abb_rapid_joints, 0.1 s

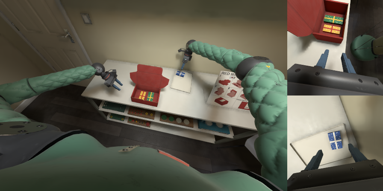R joints 80 21 -98 49 90 -75 -47, 1034 -204 127, 0 0 -100, 97 -24 0, 81. L joints 30 72 -49 119 95 -58 -61, 598 321 154, 5 -58 -81, -100 4 -9, 40. Torso joints 771. Base. Head 12 54. Camera 136 20 759, 56 12 -82, 21 -98 0
T_ROB_R: MoveAbsJ [80.4,21.1,-97.9,48.9,90.4,-74.9,-47.5], vmax, fine, tool0;
T_ROB_R: g_MoveTo 80.7;
T_ROB_L: MoveAbsJ [30.3,71.8,-49.1,119.4,94.7,-58.2,-60.6], vmax, fine, tool0;
T_ROB_L: g_MoveTo 40.0;
Set_torso [770.8];
Set_base [0.0,0.0,0.0];
Set_head [12.4,54.2];

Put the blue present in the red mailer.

T_ROB_R: MoveAbsJ [79.0,20.4,-97.7,47.1,90.0,-74.0,-48.4], vmax, fine, tool0;
T_ROB_R: g_MoveTo 76.7;
T_ROB_L: MoveAbsJ [30.3,71.7,-49.1,119.3,94.7,-58.3,-60.7], vmax, fine, tool0;
Set_base [-0.1,-0.1,0.0];
Set_head [12.4,54.1];
